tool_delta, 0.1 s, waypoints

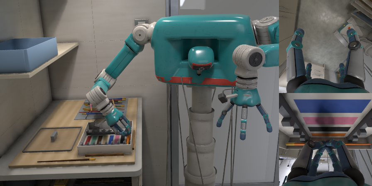R -78 551 1200, 57 82 0, 59 -40 70, 3, tips 0 -8 122, 9 0 123, 0 9 123, -9 0 123. L 305 377 837, 0 100 0, -94 0 35, 126, tips 0 73 123, 73 0 123, 0 -73 123, -73 0 123. Base. Camera 1387, -1 29 96, 100 4 0

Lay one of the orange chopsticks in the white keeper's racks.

R504496511501499499497t500506497i489500494m500490494r510500494 L500500499500500500500 B500500501
